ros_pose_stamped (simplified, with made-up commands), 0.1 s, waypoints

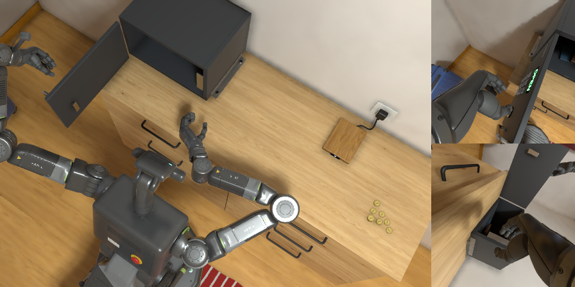R 489 43 98, 95 13 -29, -14 99 -1, 34, tips 15 22 124, 21 72 125, 4 72 125, -12 73 122, -28 75 109. L 318 554 227, 14 -59 -79, -63 -67 39, 36, tips 15 -21 125, 21 -72 125, 4 -72 125, -12 -73 122, -28 -75 109. Camera -43 -339 1585, 31 18 -93, 56 -83 3
right_pose: {position: {x: 0.4889, y: 0.0431, z: 0.0985}, orientation: {x: -0.061, y: 0.800, z: 0.037, w: 0.596}}
right_gripper: {position: 0.0345}
right_thumb: {thumb_x: 0.0151, thumb_y: 0.0223, thumb_z: 0.1243}
right_index: {index_x: 0.0205, index_y: 0.0717, index_z: 0.1252}
right_middle: {middle_x: 0.0044, middle_y: 0.0718, middle_z: 0.1253}
right_ring: {ring_x: -0.0123, ring_y: 0.0730, ring_z: 0.1220}
right_little: {little_x: -0.0278, little_y: 0.0751, little_z: 0.1091}
left_pose: {position: {x: 0.3182, y: 0.5544, z: 0.2274}, orientation: {x: 0.899, y: -0.297, z: 0.169, w: 0.275}}
left_gripper: {position: 0.0361}
left_thumb: {thumb_x: 0.0151, thumb_y: -0.0210, thumb_z: 0.1245}
left_index: {index_x: 0.0209, index_y: -0.0718, index_z: 0.1253}
left_middle: {middle_x: 0.0041, middle_y: -0.0724, middle_z: 0.1250}
left_ring: {ring_x: -0.0124, ring_y: -0.0730, ring_z: 0.1216}
left_little: {little_x: -0.0275, little_y: -0.0749, little_z: 0.1091}

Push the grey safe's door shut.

right_pose: {position: {x: 0.4889, y: 0.0421, z: 0.0981}, orientation: {x: -0.063, y: 0.800, z: 0.036, w: 0.595}}
right_gripper: {position: 0.0360}
right_thumb: {thumb_x: 0.0151, thumb_y: 0.0211, thumb_z: 0.1244}
right_index: {index_x: 0.0205, index_y: 0.0721, index_z: 0.1253}
right_middle: {middle_x: 0.0044, middle_y: 0.0713, middle_z: 0.1250}
right_ring: {ring_x: -0.0123, ring_y: 0.0729, ring_z: 0.1221}
left_pose: {position: {x: 0.3197, y: 0.5635, z: 0.1985}, orientation: {x: 0.905, y: -0.227, z: 0.185, w: 0.310}}
left_gripper: {position: 0.0355}
left_thumb: {thumb_x: 0.0152, thumb_y: -0.0211, thumb_z: 0.1238}
left_index: {index_x: 0.0209, index_y: -0.0720, index_z: 0.1253}
left_middle: {middle_x: 0.0041, middle_y: -0.0718, middle_z: 0.1245}
left_ring: {ring_x: -0.0125, ring_y: -0.0732, ring_z: 0.1217}
left_little: {little_x: -0.0274, little_y: -0.0748, little_z: 0.1091}
